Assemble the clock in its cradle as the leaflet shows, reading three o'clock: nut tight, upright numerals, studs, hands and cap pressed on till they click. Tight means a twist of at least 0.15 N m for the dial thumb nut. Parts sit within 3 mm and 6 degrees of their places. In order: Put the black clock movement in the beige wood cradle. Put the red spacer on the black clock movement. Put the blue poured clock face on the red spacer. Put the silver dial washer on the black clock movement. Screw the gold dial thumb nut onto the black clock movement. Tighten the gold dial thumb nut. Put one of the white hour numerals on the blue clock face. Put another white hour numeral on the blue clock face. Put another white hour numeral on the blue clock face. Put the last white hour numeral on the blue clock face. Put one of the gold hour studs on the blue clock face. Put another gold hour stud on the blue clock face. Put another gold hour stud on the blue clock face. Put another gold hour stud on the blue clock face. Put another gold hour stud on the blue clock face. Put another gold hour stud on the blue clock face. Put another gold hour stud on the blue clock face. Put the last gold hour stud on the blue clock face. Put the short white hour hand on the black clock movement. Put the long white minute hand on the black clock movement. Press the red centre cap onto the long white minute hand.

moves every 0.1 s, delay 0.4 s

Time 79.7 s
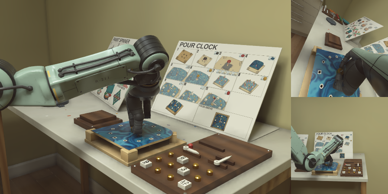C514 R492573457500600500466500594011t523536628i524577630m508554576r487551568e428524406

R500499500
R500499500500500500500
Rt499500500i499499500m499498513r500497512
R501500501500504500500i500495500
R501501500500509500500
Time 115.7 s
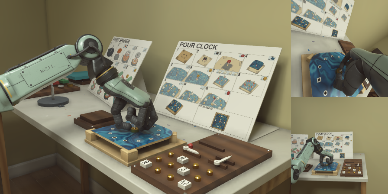C514 R492573455500600501596500473008t522537628i524574630m508554576r487552567e395537407

R499501501499539501500
R499501501499523501500
hold
R499501500499501501500
hold
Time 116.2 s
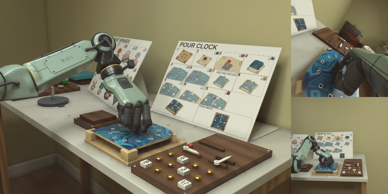C514 R491574456501600501552500415008t522537628i524574630m508554576r487552567e408530422

hold
Rt500503499i500496499
Rt500501500i500499500
Rt500499500i500501500
hold
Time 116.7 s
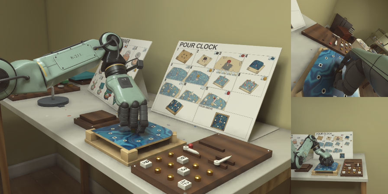C514 R491573456501600500546500411008t522537628i524574631m508554576r487552567e410528424

Rt500499500i500501500
Rt500498500i500501500
R500500500t500496500i500504500
Rt500495500i499505499
Rt500497501i499504500m500499502r500499502
Rm500499507r500498506
R500499500500496500500m500498509r500499506
R501496501500481500500m500499508r500499507
R501493502500466500500m500500506r500499506
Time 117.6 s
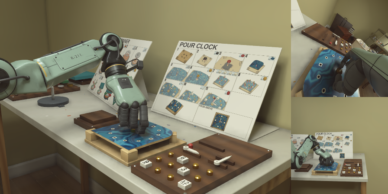C514 R491574456500600500546500411016t522532628i523580630m508554576r487552568e410528424

R500491502500460500500m500501504r500498505
R500491500500460500500
R500492499501461500500
R500492499501462499500m500500501
R500492499501464499500
